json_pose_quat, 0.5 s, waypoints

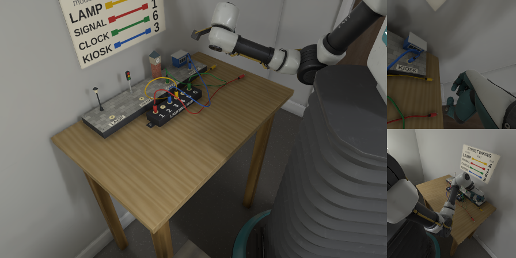R 381 -460 126, -29 -23 -93, 36 -92 12, 7, tips 17 31 106, 18 63 108, 7 44 74, -10 40 66, -22 39 59. Base. Camera 362 514 633, 11 -72 -69, -99 -14 -1
{"arm": {"position": [0.381, -0.460, 0.126], "rotation": [0.091, 0.967, 0.172, -0.164], "gripper": 0.007, "thumb": [0.017, 0.031, 0.106], "index": [0.018, 0.063, 0.108], "middle": [0.007, 0.044, 0.074], "ring": [-0.010, 0.040, 0.066], "little": [-0.022, 0.039, 0.059]}, "base": [0.000, 0.000, 0.000]}

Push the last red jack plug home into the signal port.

{"arm": {"position": [0.324, -0.461, 0.074], "rotation": [0.131, 0.887, 0.341, -0.282], "thumb": [0.017, 0.032, 0.107], "little": [-0.021, 0.039, 0.059]}}
